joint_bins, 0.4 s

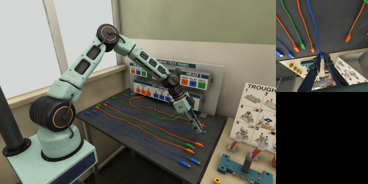R joints -9 50 -43 99 3 23 60, 536 -348 76, 10 -56 -82, 98 17 0, 13. Torso joints 374. Base. Camera -134 -508 570, 71 57 -41, 62 -79 -3

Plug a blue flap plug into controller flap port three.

116 97 140 153 111 105 96 0 128 128 128 128
